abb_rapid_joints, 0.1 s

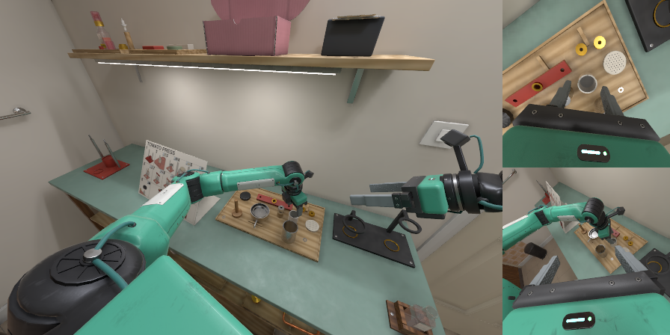R joints 56 24 -30 119 -96 87 12, 510 -16 385, 13 81 -58, 91 -33 -25, 110. L joints 61 37 -67 96 -117 85 21, 640 169 89, 18 -11 -98, -53 -85 0, 59. Torso joints 633. Base. Camera 129 50 660, 67 46 -58, 56 -83 0
T_ROB_R: MoveAbsJ [56.2,23.9,-30.0,119.5,-96.3,86.6,12.3], vmax, fine, tool0;
T_ROB_R: g_MoveTo 110.0;
T_ROB_L: MoveAbsJ [61.1,37.1,-67.0,96.3,-116.7,85.1,21.0], vmax, fine, tool0;
T_ROB_L: g_MoveTo 59.0;
Set_torso [633.1];
Set_base [0.0,0.0,0.0];

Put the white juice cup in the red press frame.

T_ROB_L: MoveAbsJ [60.7,36.8,-67.3,95.8,-117.1,84.5,20.8], vmax, fine, tool0;
Set_base [0.1,0.1,0.0];
